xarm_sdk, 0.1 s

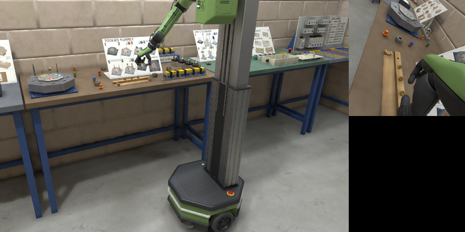R 289 -473 973, -2 -4 -100, 93 -36 -1, 16, tips 17 25 106, 17 69 108, 6 43 74, -10 40 66. Base. Camera 903 1381 1472, -38 -83 -41, -91 41 3
arm.set_servo_cartesian([289.2, -473.0, 972.9, -179.6, 2.7, 68.8])
arm.set_gripper_position(140)
arm.move_thumb(16.8, 25.4, 106.4)
arm.move_index(17.0, 69.0, 107.6)
arm.move_middle(6.5, 43.5, 74.0)
arm.move_ring(-9.9, 40.2, 66.0)
base.move(0.0, 0.0, 0.0)

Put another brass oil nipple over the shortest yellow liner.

arm.set_servo_cartesian([310.9, -479.0, 977.7, -183.1, 3.0, 65.6])
arm.set_gripper_position(141)
arm.move_thumb(16.8, 25.6, 106.4)
arm.move_index(16.8, 68.9, 107.6)
arm.move_middle(6.1, 43.3, 74.0)
arm.move_ring(-9.9, 40.0, 65.8)
